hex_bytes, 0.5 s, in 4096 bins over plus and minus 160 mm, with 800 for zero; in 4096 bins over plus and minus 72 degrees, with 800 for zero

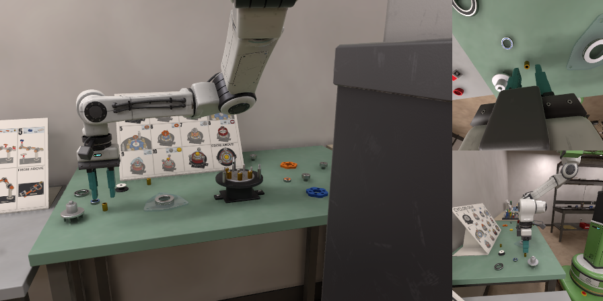R -321 337 801, 0 100 0, 97 0 24, 32. Base. Camera 389, 0 28 96, 100 1 0

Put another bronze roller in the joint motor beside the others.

8077F09AB800800800A94800800800
